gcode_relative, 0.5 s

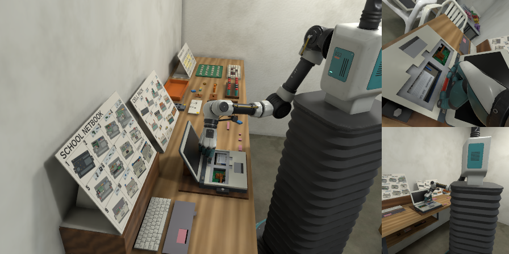R 468 -201 36, 3 -2 -100, 49 87 0, 24, tips 16 20 107, 17 73 108, 6 45 63, -10 43 56, -22 42 51. Base. Camera 971 746 810, -34 -80 -50, -93 37 3

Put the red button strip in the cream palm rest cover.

G91 G1 X-2.3 Y0.0 Z-15.1 A-1.6 B-3.3 C0.0 S9.8
